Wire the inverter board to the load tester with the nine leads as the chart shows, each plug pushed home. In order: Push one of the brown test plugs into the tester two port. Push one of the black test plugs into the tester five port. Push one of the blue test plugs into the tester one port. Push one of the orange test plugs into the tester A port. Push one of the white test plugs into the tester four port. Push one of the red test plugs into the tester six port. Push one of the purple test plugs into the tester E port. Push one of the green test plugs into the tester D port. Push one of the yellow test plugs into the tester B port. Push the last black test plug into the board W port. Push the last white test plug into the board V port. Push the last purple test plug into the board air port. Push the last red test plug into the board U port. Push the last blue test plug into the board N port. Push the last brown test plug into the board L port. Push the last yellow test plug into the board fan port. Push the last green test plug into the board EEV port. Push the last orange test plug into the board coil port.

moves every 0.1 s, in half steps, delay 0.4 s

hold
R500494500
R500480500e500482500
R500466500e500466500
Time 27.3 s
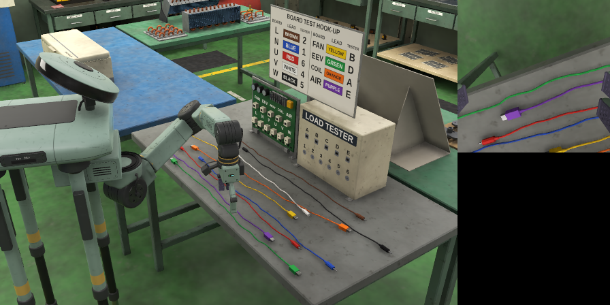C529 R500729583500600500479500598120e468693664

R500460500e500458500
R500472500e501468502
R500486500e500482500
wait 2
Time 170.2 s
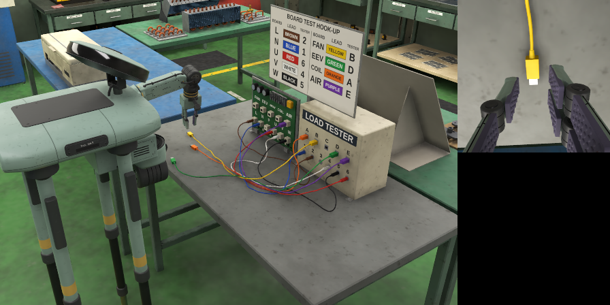C529 R453747764490598516413500450030e387699699

hold
hold
R502516499500502500496
R502532499500504500500
R502544499500506500500
R502542499e493516501
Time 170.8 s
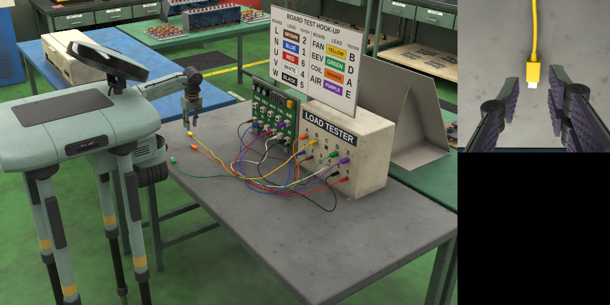C529 R453748764490598516416500445030e388700700

R502536499500502500500
R502526499500502500474
R500514500
hold
hold
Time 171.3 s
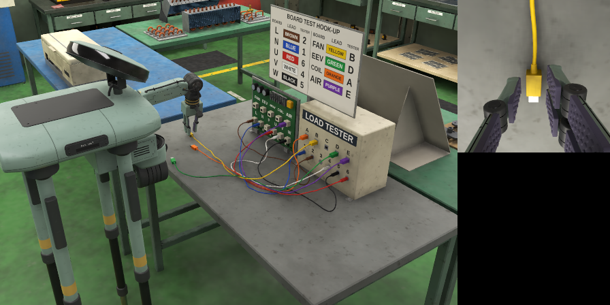C529 R453756764490598516415500448026e387704700

hold
R501500502
hold
hold
hold
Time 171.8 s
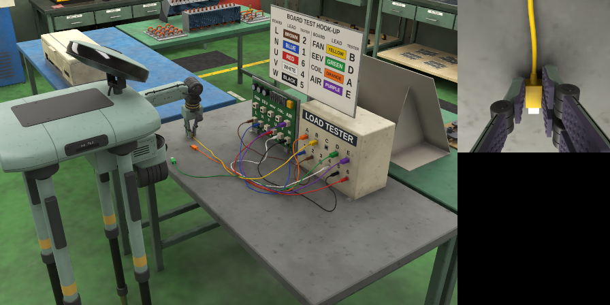C529 R453759763490598516414500449016e387705700

R500484500
R502464499500502500500
R512436493500512500500
R528420488500526500500e515460496
R552416479500542500500e526458500
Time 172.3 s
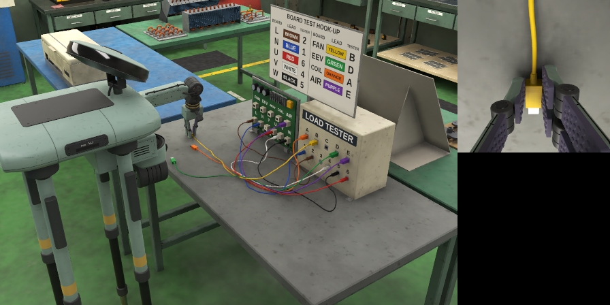C529 R453759764490598516414500449016e387705700

R574422471500554500500e536464507
R589434467500558500500e546474512
R596440467500560500500e554480516
R597446468500558500500e559484517
R599448470500558500500e562484514
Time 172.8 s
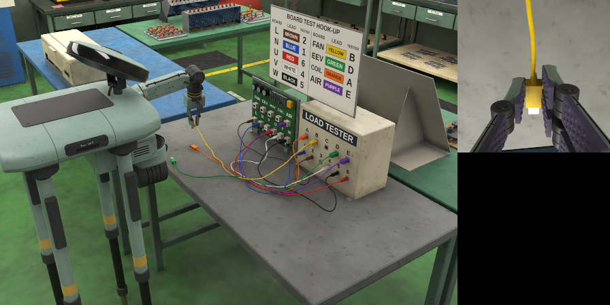C529 R459743761494598518406500465016e390698700

R598450473500558500500e570484513
R604452476500560500500e577488513
R601468491500558500500e581496512
R593486507502558499500e581506512
R578504524502560499500e572514509
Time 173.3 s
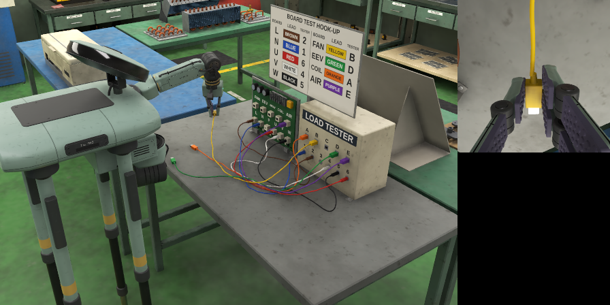C529 R484727753503598519401500517016e404692704

R559516532502556499500
R538518531502548499500
R523516525502536499500
R508508514502520499500
R504502505
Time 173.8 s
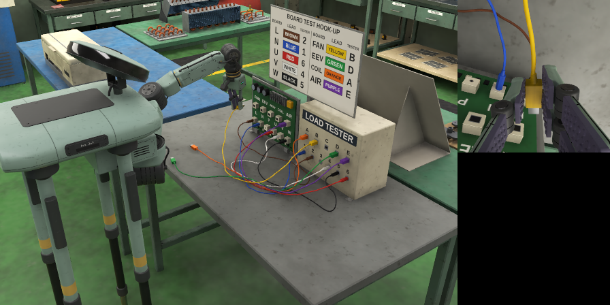C529 R507720752511598514421500561016e425691707

hold
hold
R504502505
R509502508
R512502508
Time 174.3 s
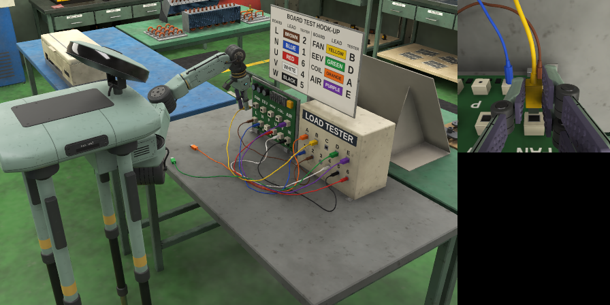C529 R515723758516598510445500584016e432695708

R512500508
R515500509
R515500509502500499500
R517500512503500498500
R520500512503502495500
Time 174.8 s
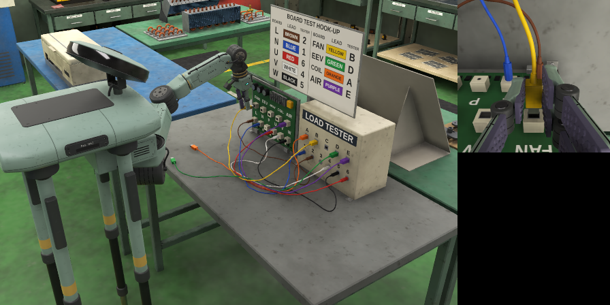C529 R516723759516598510445500584016e435695708

hold
hold
R504500502502500499500
R499500498500500500500
hold
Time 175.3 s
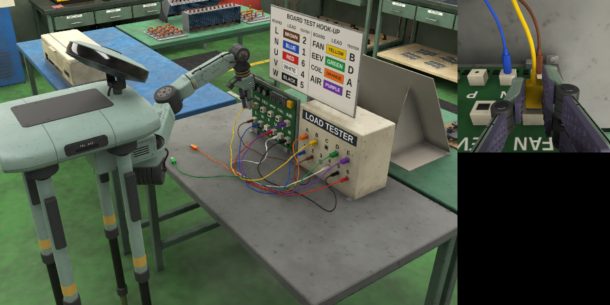C529 R519723761516598511446500584016e439695708

R499500498
R499500498500500500500
hold
R499500498500500500510
hold
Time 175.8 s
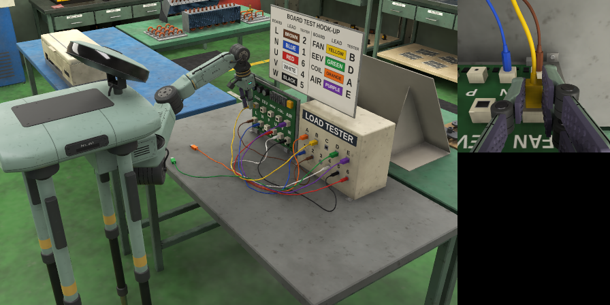C529 R519723761516598511446500584016e439695708

R500500500
hold
hold
hold
R487488493500500500504e483488498
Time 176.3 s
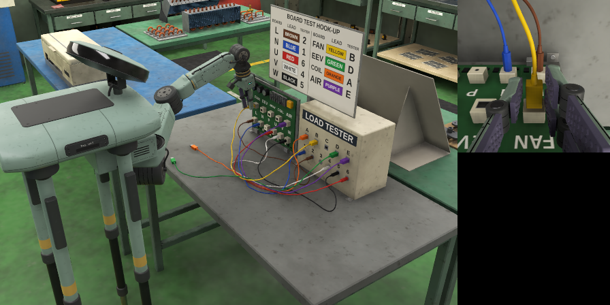C529 R519723761517598511445500584026e439695708

R469476481500498500500e463482499
R444462463500490500500e433478497
R426458446500480500500e414476495
R408472433498468501500e392482489
R396494424497458500500e379490484
R393520421497454500500e376500476
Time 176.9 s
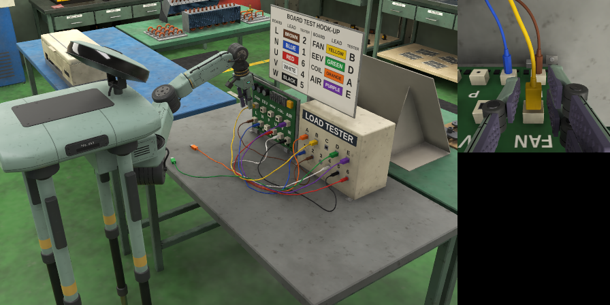C529 R517721759516598511445500583030e435694708

R393534421497454500500e381506470
R396542424496454501500e390512465
R397546426496454501500e394510457
R400548429497456502500e403510452
R397548426497454502500e402512445
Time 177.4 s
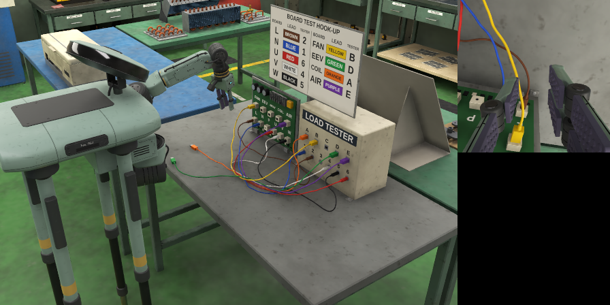C529 R493717742513598516423500564030e406690704

R398546428496454501500e407514438
R401546431497454500500e413516433
R402548432497454500500e418516427
R411546440496454501500e430512428
R427548451497454502500
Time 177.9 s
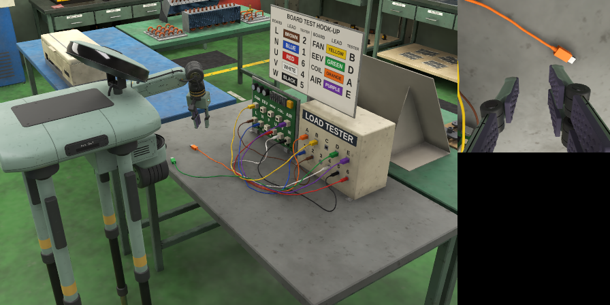C529 R469727724506598520405500531030e378693691

R446546461498454501500
R470542478498460501500
R488534492497472500500
R498520497498484501500
hold
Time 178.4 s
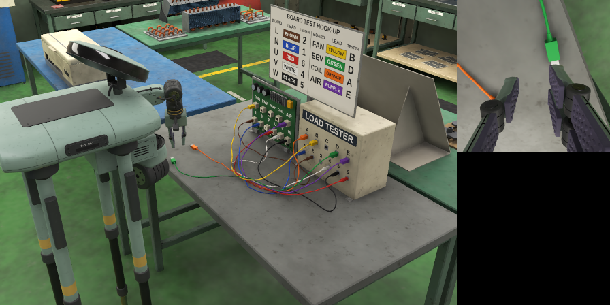C529 R444741705498598520401500487030e359697673

hold
hold
R501516502500502500496
R501532502
R500542500
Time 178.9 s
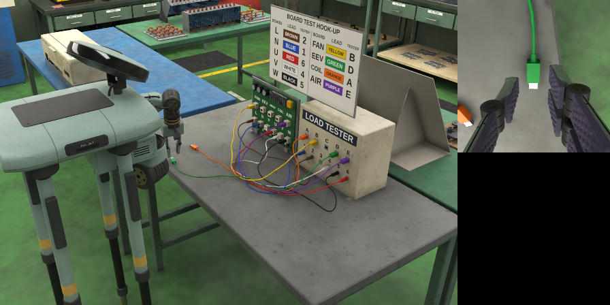C529 R440748702493598518406500465030e357697670

R500542500e494516502
R500536500e496512501
R500526500499500498474e497508500
R499514498e496508498
R500504500
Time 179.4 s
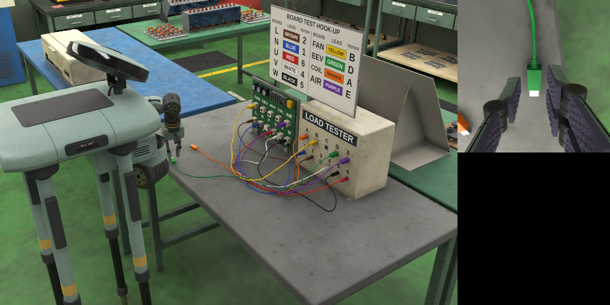C529 R440753702493598518406500466026e356700671

hold
hold
hold
R502480499
R504458502500502500500
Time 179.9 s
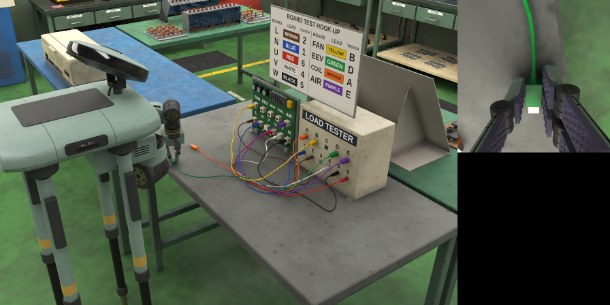C529 R440759702494598517406500466017e356702671

R520430509500510500500
R541418519500520500500e537462530
R569422529500532500500e558462553
R594436540500542500500e576468570
R610446548500546500500e591474578
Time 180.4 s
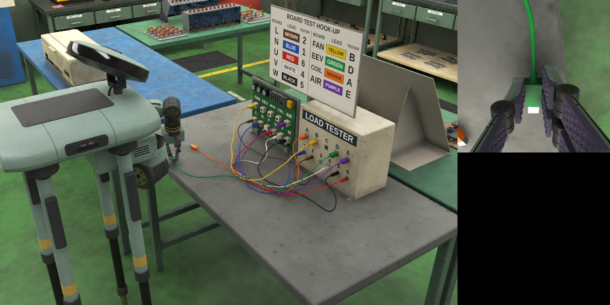C529 R440755702494598518406500466016e356700671

R611454549502544499500e593482572
R611456549502544499500e594486563
R614458552502546499500e599488557
R614458552502546499500e601490550
R612458554503546498500e602494544
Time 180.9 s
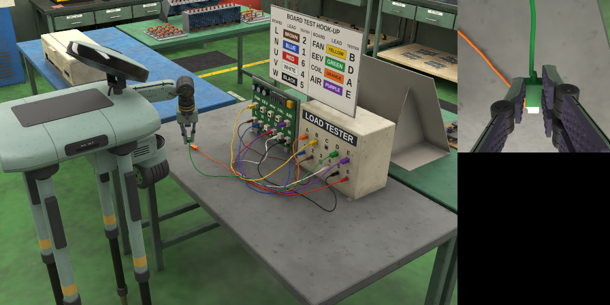C529 R459736711499598518400500495016e372692685

R611458555503546498500e604498537
R616462558502546499500e612498531
R612476559502546499500e610502522
R604490560503546498500e603508517
R586506557504544499500
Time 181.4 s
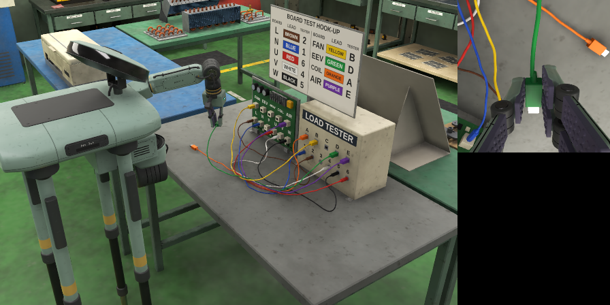C529 R488725725506598517406500535016e398688700

R570518552504544499500
R548522541503538498500
R530518527502528499500
R514510514502516499500
hold
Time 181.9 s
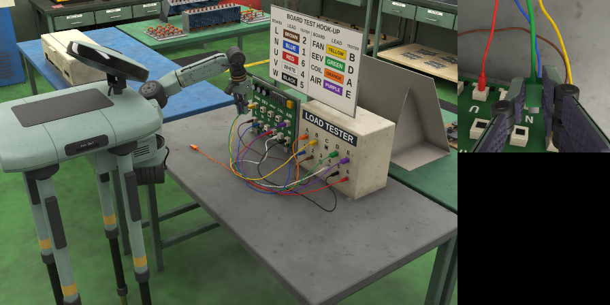C529 R515719740513598512429501570016e426690707

hold
hold
R505502506
R510502510
R513502510
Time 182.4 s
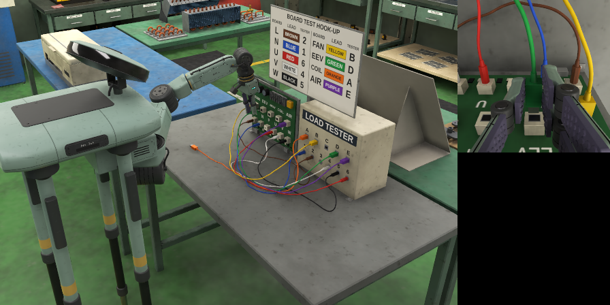C529 R523723746516598510445500584016e434694708

R513500507
R512498508
R515500509502500499500
R517500512503500498500e512494496
R518500513505500496500
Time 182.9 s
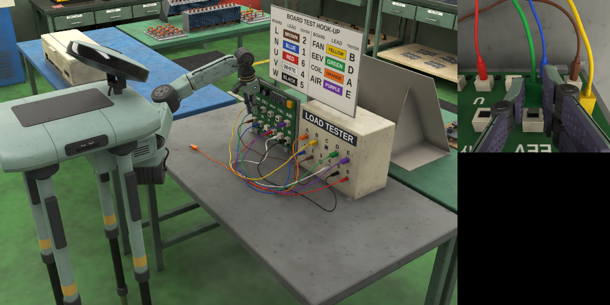C529 R524723748516598510445500584016e436694708

R517500512503500495500
R512500508
R502500503503500498500
R497500500502500499500
R496500498500500500500
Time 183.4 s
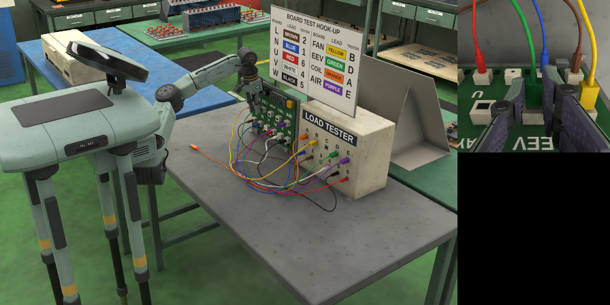C529 R527723749516598510446500584016e440693707

hold
hold
R499500498498500501510
R500500500
hold
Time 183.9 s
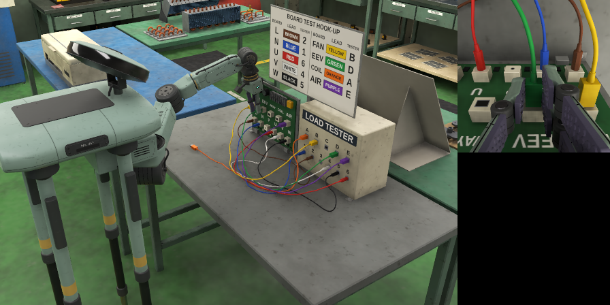C529 R527723750517598511446500584016e440694707

hold
hold
hold
hold
R489490493500500500504
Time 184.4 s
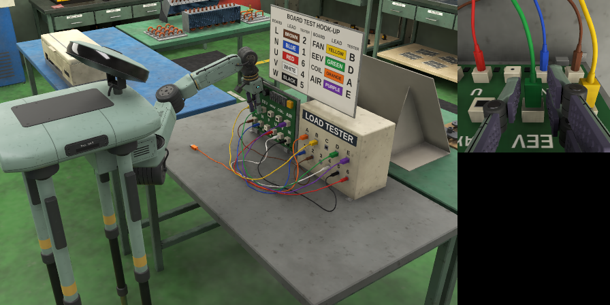C529 R527723750516598510445500584026e440694707

R476480486500498500500
R460470473500488500500
R448466460500474500500e439474495
R431468445500458500500e420468490
R418478440500448500500e413472488
R410504449498444501500e408484487
R404526464497444500500e406494485
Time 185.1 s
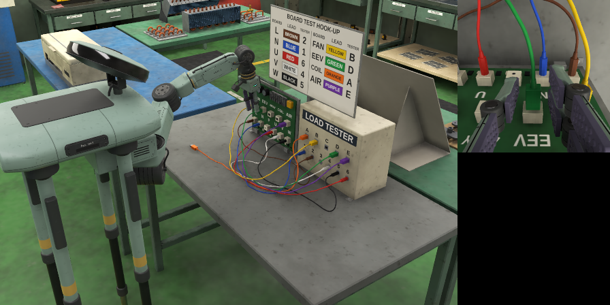C529 R523720747516598511443500582030e436692707

R406542478497444500500e412502483
R405550487496442501500e418506481
R407554493497442502500e424508479
R408554497498444501500e427508476
R408554500498444501500e429512475
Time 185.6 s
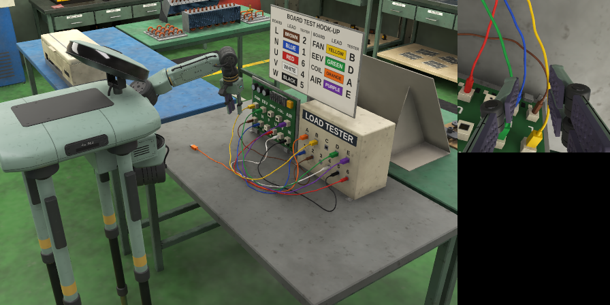C529 R502718733510598518413500549030e412686704

R412554502497444500500e435510473
R419554501497442500500
R430550502498442501500
R448546503498444501500
R467542506500446500500e492498493
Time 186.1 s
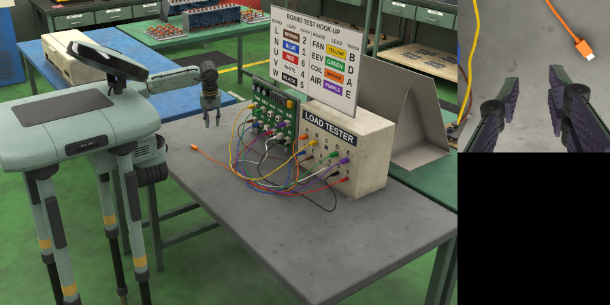C529 R477731731500598520400500500030e391689697

R485536504500454500500
R495528504498466501500
R501516502498482501500
R501504502500494500500
hold
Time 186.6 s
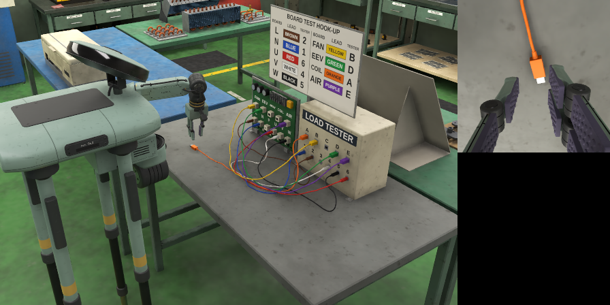C529 R461744731491598517413501450030e381690692

hold
R500516500500500500496
R500532500500498500500
R500544500
R500542500500498500500
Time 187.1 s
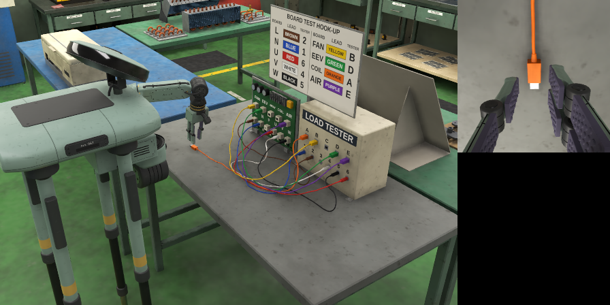C529 R461748732488598514423500437030e383691693

R500534500e501508504
R500526500500498500474
R500514500
hold
hold
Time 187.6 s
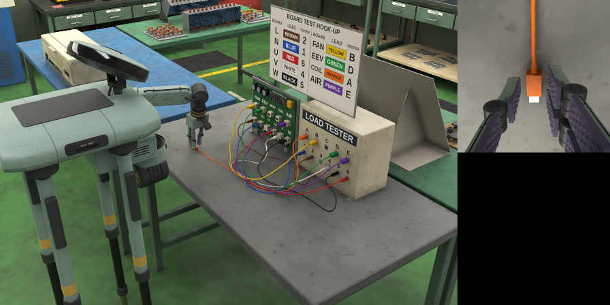C529 R461756732488598514424500436026e382694695

hold
hold
R501484502
R503462500500502500500
R515434493500514500500
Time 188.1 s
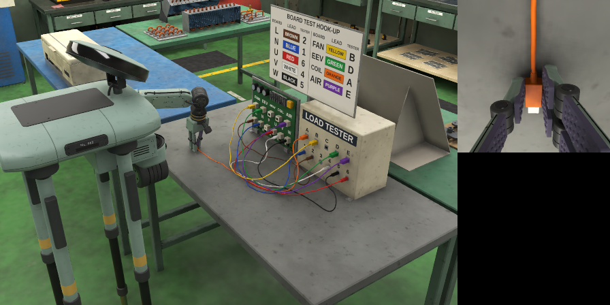C529 R461759732488598514424500435017e383695695

R533420487500526500500
R561420477501542502500e539466507
R583432469501552502500e557470516
R599444464500556500500e567478523
R605450465499558498500e572488527
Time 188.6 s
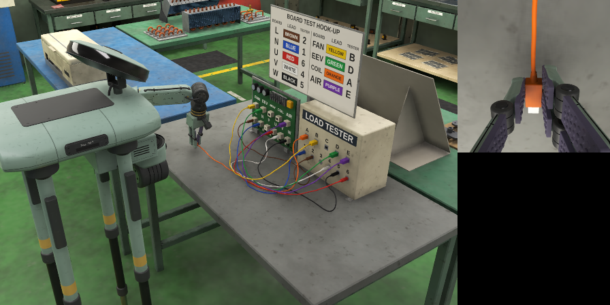C529 R462752732489598515422500438016e383692694

R603456466500558500500e576490524
R605456468500556500500e579492522
R607456468502558499500e583492518
R607456471500558497500e585494514
R606458472500558497500e587494510
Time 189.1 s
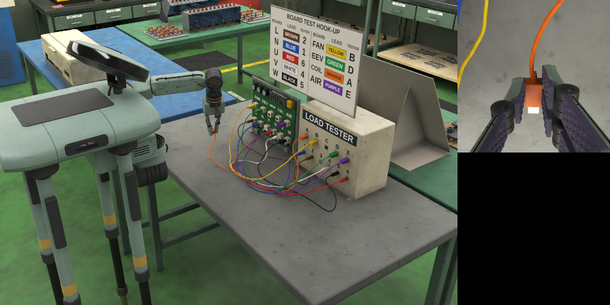C529 R483734724496598518402500478016e398686699

R605462478500556500500
R605476493502556499500
R599492508500556497500
R583508523500558497500e566524506
R565516533502556499500
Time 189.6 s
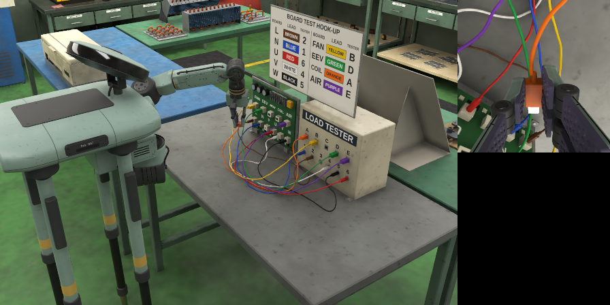C529 R508724717504598518403500525016e420684704

R541520532502546499500
R523516525502534499500
R510510515502518499500
hold
hold
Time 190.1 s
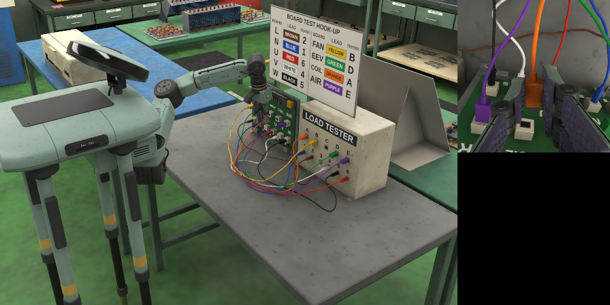C529 R535721719513598512432500574016e441688705

hold
R504498505499500498500
R511498507499502498500
R513500507
R512502508
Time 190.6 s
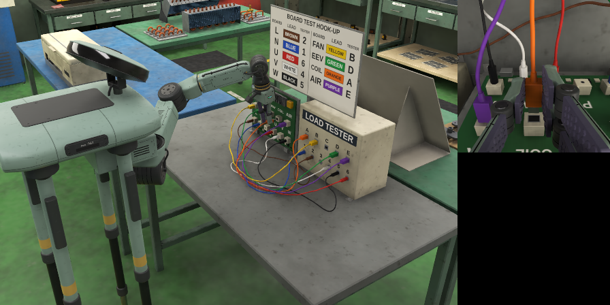C529 R538723723516598511445500584016e443692706

R513500510
R515500509502500499500
R519498511
R520498512503500495500
R516500510e503494498
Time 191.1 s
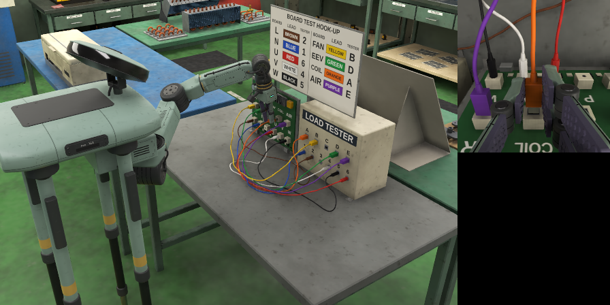C529 R540723725516598510446500584016e445692706

hold
R501498502502500499500
R497498500
R496498498500500500500
hold
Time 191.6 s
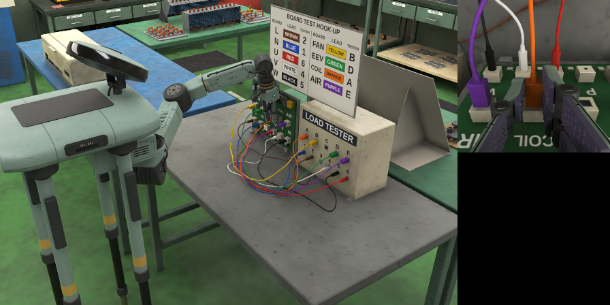C529 R543723726516598510446500584016e449692705

hold
R499498498500500500510
hold
hold
hold
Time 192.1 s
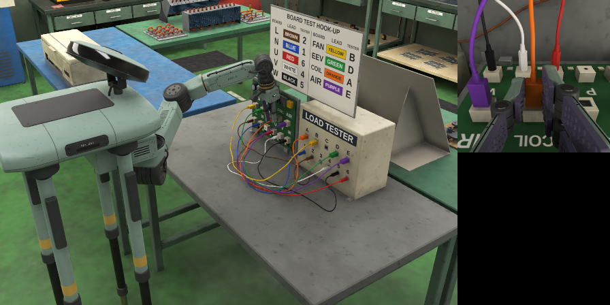C529 R543723726517598510446500584016e448692705

hold
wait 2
R487490493500500500524
R471478483
R449460469
R432446457e438470499
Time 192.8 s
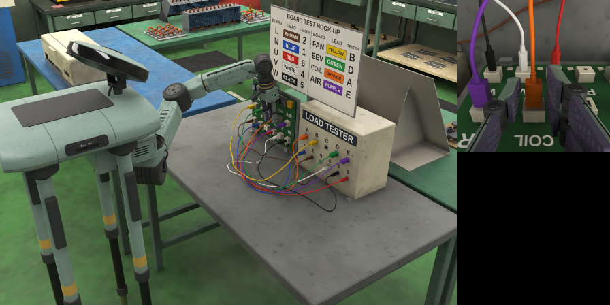C529 R543723726517598510446500584026e448691705

R418440448e427466495
R413438446e427468492
R423448452e437476492
R438458460e450482492
R453472471e465488492
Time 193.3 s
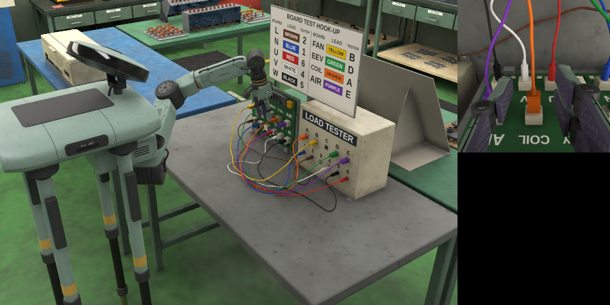C529 R533716720517598511446500584047e439688705

R471482483
R484490490
hold
hold
hold
